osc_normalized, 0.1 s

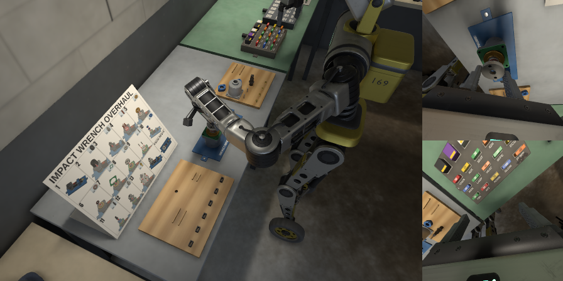R 329 -431 189, 0 0 -100, -50 -87 0, 110. L 411 287 126, -15 -27 -95, 87 -49 0, 47. Base. Camera 131 927 911, 25 -56 -79, -91 -41 0

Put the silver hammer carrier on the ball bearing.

[0.000, 0.000, 0.000, 0.000, 0.000, 0.000, -1.00, 0.001, 0.004, -0.005, 0.000, 0.000, 0.000, 0.29, 0.000, 0.000, 0.000]
